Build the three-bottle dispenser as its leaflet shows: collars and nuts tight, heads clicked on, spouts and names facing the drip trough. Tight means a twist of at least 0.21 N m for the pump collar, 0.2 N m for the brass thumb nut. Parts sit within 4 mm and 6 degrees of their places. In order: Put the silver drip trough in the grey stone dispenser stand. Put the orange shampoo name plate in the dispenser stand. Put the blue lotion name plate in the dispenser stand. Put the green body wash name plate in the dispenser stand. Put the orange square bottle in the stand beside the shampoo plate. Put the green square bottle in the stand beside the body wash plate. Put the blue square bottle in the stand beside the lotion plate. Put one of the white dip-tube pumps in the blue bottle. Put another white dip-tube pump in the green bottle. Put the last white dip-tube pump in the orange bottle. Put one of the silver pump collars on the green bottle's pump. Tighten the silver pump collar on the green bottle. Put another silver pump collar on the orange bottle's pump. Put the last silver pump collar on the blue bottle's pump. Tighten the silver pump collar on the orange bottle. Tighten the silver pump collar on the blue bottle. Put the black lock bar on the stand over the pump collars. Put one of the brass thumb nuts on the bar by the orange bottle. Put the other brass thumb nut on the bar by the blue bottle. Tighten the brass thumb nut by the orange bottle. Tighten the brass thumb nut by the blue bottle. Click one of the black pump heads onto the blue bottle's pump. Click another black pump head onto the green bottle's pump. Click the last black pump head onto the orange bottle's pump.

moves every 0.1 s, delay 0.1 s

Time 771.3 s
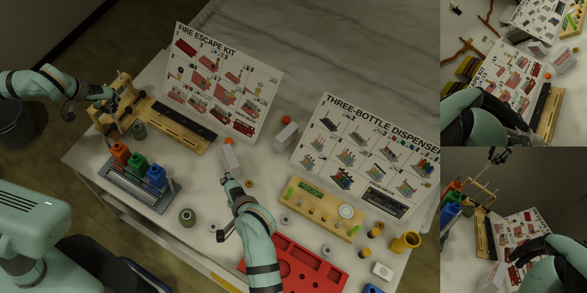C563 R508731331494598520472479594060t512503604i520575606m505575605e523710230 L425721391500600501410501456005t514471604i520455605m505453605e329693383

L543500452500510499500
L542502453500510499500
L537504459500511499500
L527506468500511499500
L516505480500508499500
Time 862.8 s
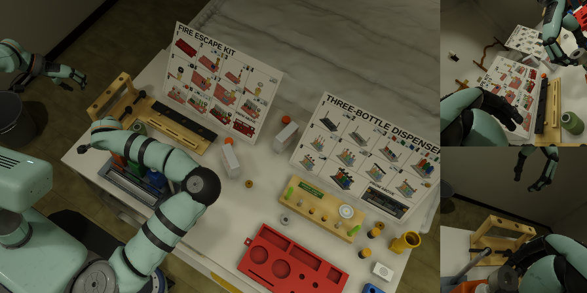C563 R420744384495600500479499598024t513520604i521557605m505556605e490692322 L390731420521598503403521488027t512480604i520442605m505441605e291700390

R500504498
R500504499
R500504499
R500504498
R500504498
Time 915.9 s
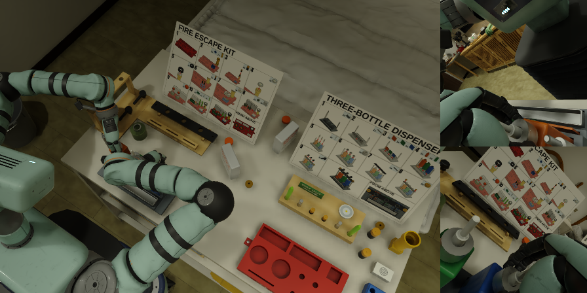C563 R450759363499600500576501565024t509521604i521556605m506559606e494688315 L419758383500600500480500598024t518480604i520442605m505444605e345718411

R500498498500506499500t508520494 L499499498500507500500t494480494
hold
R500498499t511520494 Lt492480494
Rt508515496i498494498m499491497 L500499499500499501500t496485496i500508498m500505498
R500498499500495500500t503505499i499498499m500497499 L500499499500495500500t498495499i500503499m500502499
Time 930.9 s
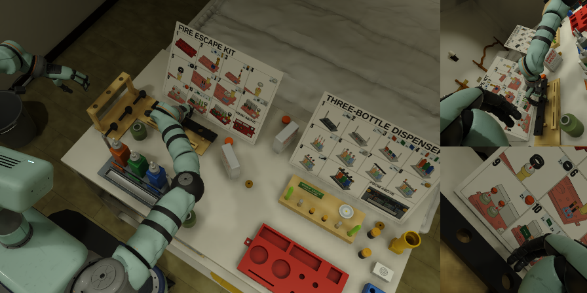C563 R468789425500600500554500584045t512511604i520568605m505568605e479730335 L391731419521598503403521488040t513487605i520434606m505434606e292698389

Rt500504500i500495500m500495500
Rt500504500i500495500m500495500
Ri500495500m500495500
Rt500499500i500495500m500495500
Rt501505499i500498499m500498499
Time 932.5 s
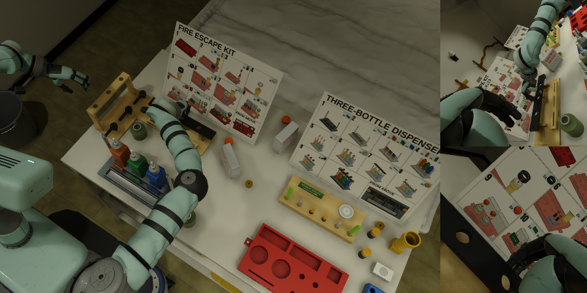C563 R466776421500600501554499584030t512517604i519560605m506560605e484721333 L391731419521598503403521488040t513487605i520434606m505434606e292698389

R480456466
R477457462
R475459460
R474462459
R474464458
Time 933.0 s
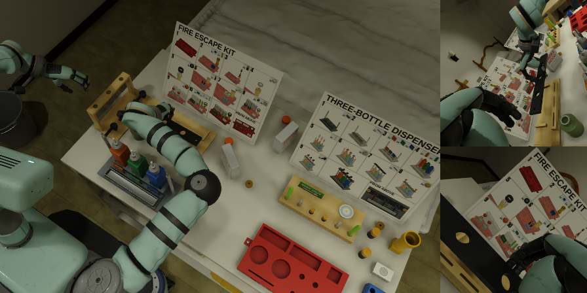C563 R453754401500600502554499584030t512517604i519560605m506560605e491704325 L391731419521598503403521488040t513487605i520434606m505434606e292698389

R473467456
R472470455
R473475456
R475483460
R481496470
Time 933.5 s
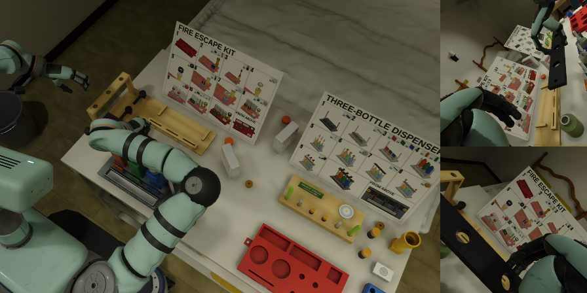C563 R439741380500600501554499584030t512517604i519560605m506560605e490689320 L391731419521598503403521488040t513487605i520434606m505434606e292698389

R489506481
R495506490
hold
hold
hold
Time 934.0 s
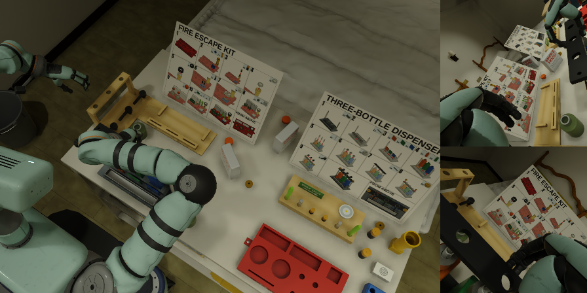C563 R435743373500600500554500584030t512517604i519560605m506560605e488685320 L391731419521598503403521488040t513487605i520434606m505434606e292698389

R499499498
R499500498501500500500
R499501498
R500502498
R500503499
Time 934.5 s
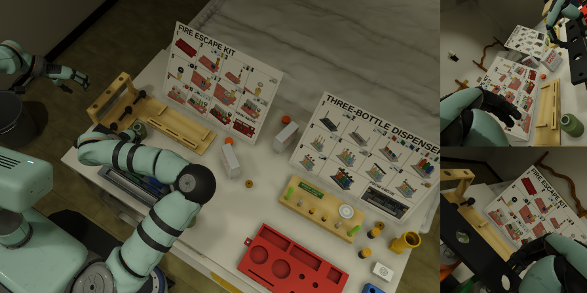C563 R434744373500600501554499584030t512517604i519560605m506560605e488685320 L391731419521598503403521488040t513487605i520434606m505434606e292698389

R500504499
R501504498
R501503498
R500503498
R500503499
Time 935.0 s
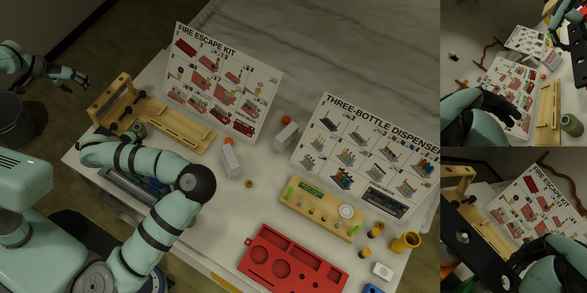C563 R435746373500600501554499584030t512517604i519560605m506560605e488686321 L391731419521598503403521488040t513487605i520434606m505434606e292698389

R500503499
R500503498
R500504498
R500504499
R500504499501500499500
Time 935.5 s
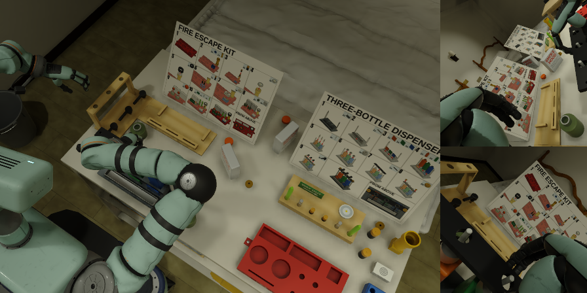C563 R435749373500600501554499584030t512517604i519560605m506560605e488688322 L391731419521598503403521488040t513487605i520434606m505434606e292698389

R500503498
R500503498
R500503498
R500503498
R500504498
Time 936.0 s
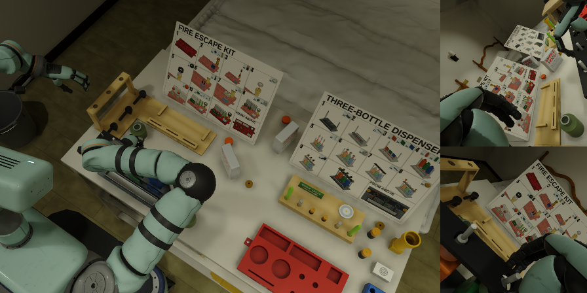C563 R435752373501600502554498584030t512517604i519560605m506560605e487689323 L391731419521598503403521488040t513487605i520434606m505434606e292698389

R500505498
R500504498
R500502498
hold
hold
Rt502521495i500490498m499490497 L504497499500493501500t500502500i500498500m500498500
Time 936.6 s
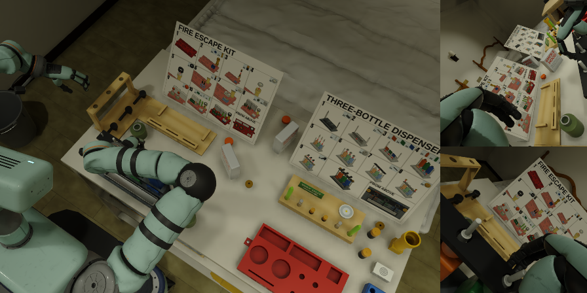C563 R435754373501600502554498584030t512518604i519560605m506560605e488691324 L391731419521598503403521488040t513487605i520434606m505434606e292698389

R500498498t501507499i500497499m500496499 L508495499500485502500t500505500i500496500m500496500
Rt500499500i500501500m500501500 L515499500499478504500
R500496498t500499500i499501500 L522506503498473504500t500503500
R500487498t500498500i499501500m500501500 L529513505498470504500
R502476498501499500500t500498500i500502500m500501500 L534518506498469504500
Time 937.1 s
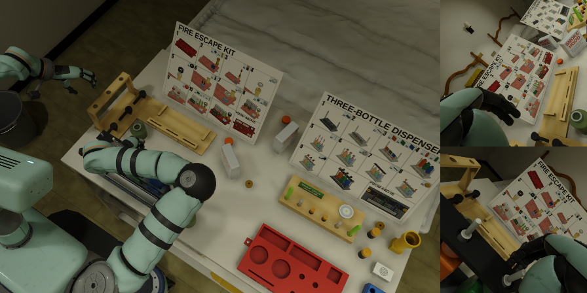C563 R435754373501600502554498584034t512516605i520563606m505563606e488691323 L397732420514599506411515458048t513491605i520431606m505431606e298698394

R513468494502492499500t500494500i500505500m500505500 L537523506499469503500
R526464488503484498500 L538527506499469503500e562503524
R541467483504480498500t500496500e545516445 L538530506498469503500
R552473479504480499500t500499500 L535532505497469502500
R557480478503482499500 L528534505497469502500
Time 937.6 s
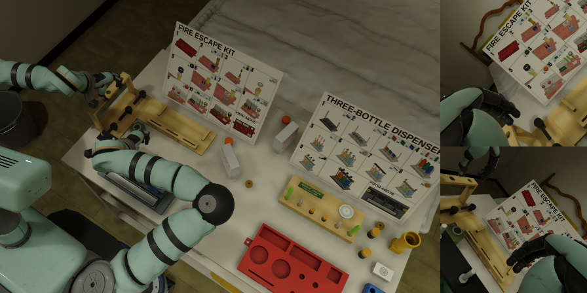C563 R445738369503600507536493593044t512511605i519567606m506567606e500689306 L416746425504600506449507414048t513491605i520431606m505431606e328700408

R557483478503483499500 L521530504497471502500
R556487478504483499500 L511524502498478501500
R557490478504482499500 L504518501499486500500
R556494478503480500500 L500510500499493500500
R553497480504479500500
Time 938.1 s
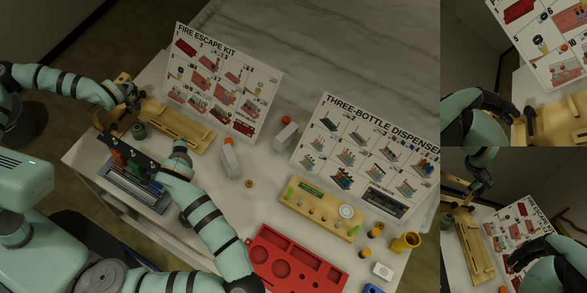C563 R481730356499599515498485599045t512511605i519568606m505568606e510698256 L427762427500600501494501400048t513491605i520431606m505431606e351705409

R540500485505480500500
R525503491504484500500
R511502496502491499500
hold
hold
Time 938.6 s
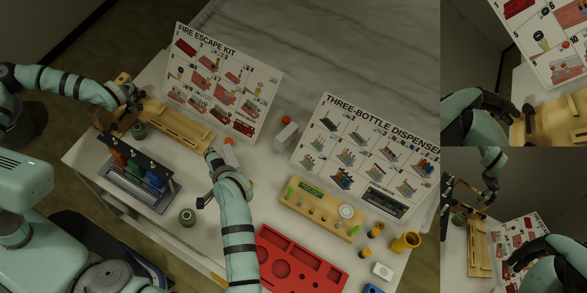C563 R497731350494598520472479594045t512511605i519568606m505568606e508699247 L427762427500600500494500400048t513491605i520431606m505431606e351705409

hold
hold
hold
R498499500
R498499501 L498499500
hold
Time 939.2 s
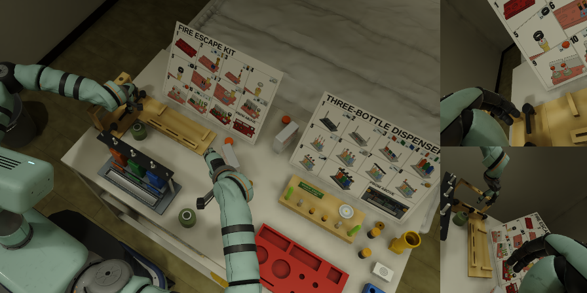C563 R496731350494598520472479594045t512511605i519568606m505568606e508699248 L427762427500600500494500400048t513491605i520431606m505431606e351705409

hold
hold
B500499500
B500493500
L499498499 B500485500
B500476500
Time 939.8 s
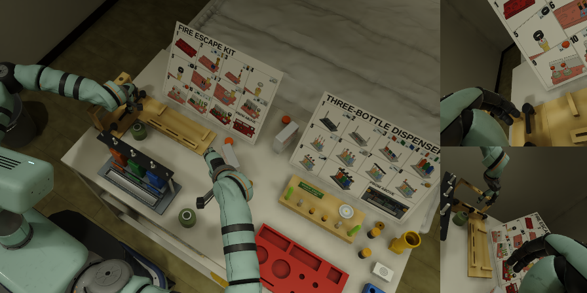C563 R497730350495598520472480594045t512511605i519568606m505568606e511699246 L428762426500600500494500400048t513491605i520431606m505431606e354705407

B500468500
B500460500
B500453500
R500499498 B500448500
B500443499
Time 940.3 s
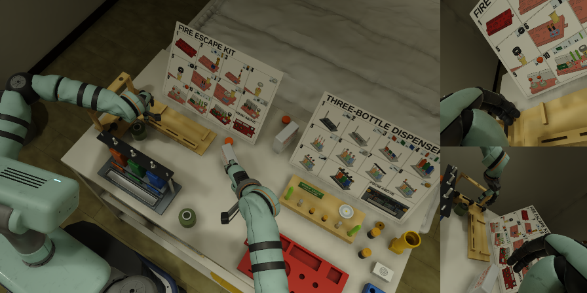C563 R515731338494598520472479594045t512511605i519568606m505568606e530699233 L446762414500600500494500400048t513491605i520431606m505431606e373705395

B500438499
B500435500
B500433500
B500431500
B501431500
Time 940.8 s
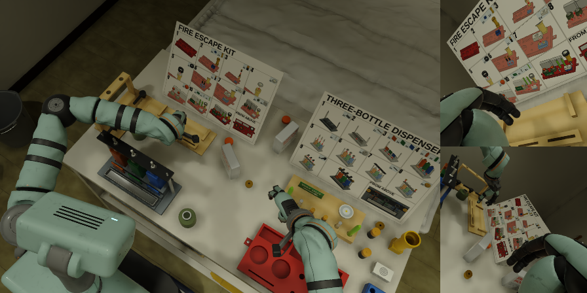C563 R546731318494598520472479594045t512511605i519568606m505568606e561699213 L476762395500600500494500400048t513491605i520431606m505431606e404705375

B501433500
B500435499
B500438499
B500442500
B500447500
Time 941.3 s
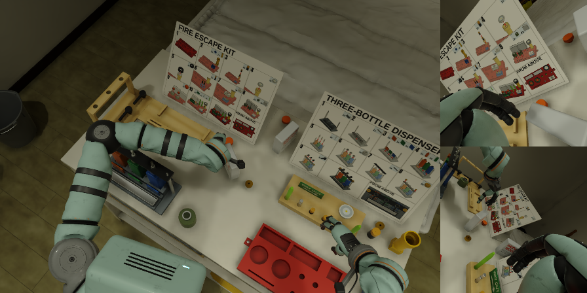C563 R577731298494598520472479594045t512511605i519568606m505568606e590699194 L507762375500600500494500400048t513491605i520431606m505431606e434705356

B500453500
B500460500
B500468500
B500476500
B500484500
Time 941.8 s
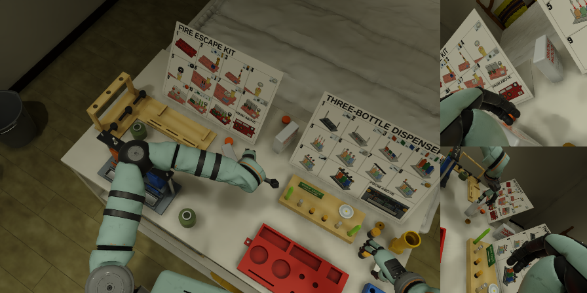C563 R596731286494598520472479594045t512511605i519568606m505568606e608699183 L526762363499600500494500400048t513491605i520431606m505431606e451705345

B500492500
hold
hold
hold
hold
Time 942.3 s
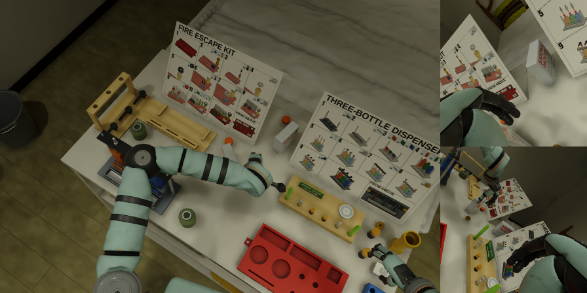C563 R597731285494598520472479594045t512511605i519568606m505568606e610699182 L528762361500600500494500400048t513491605i520431606m505431606e453705344

hold
hold
hold
hold
R493497507499506500500t500498500i501502500m500502500 L497510501
